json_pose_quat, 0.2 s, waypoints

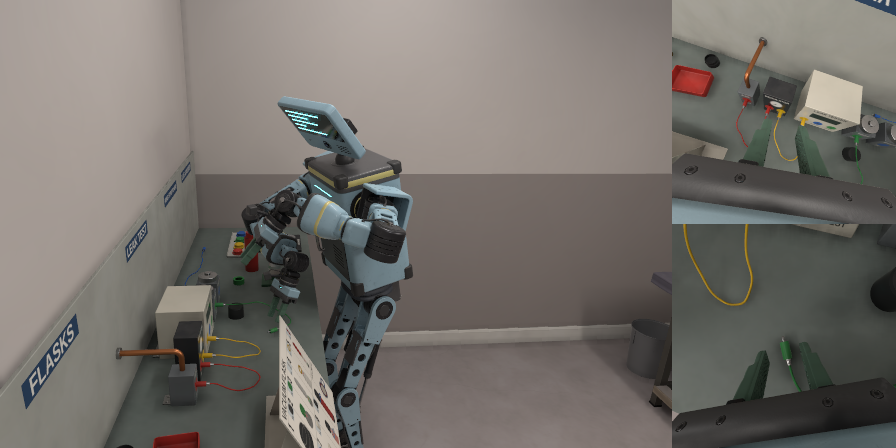R 337 124 862, 42 11 -90, 25 -97 0, 40. L 472 300 1174, 63 -10 -77, -17 -98 -1, 31. Base. Camera 779 1719 1776, -37 -87 -32, -93 38 2
{"right": {"position": [0.337, 0.124, 0.862], "rotation": [0.027, -0.967, -0.125, -0.218], "gripper": 0.040}, "left": {"position": [0.472, 0.300, 1.174], "rotation": [0.026, 0.937, -0.083, 0.338], "gripper": 0.031}, "base": [0.000, 0.000, 0.000]}

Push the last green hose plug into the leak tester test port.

{"right": {"position": [0.335, 0.124, 0.848], "rotation": [0.025, -0.967, -0.128, -0.219]}}
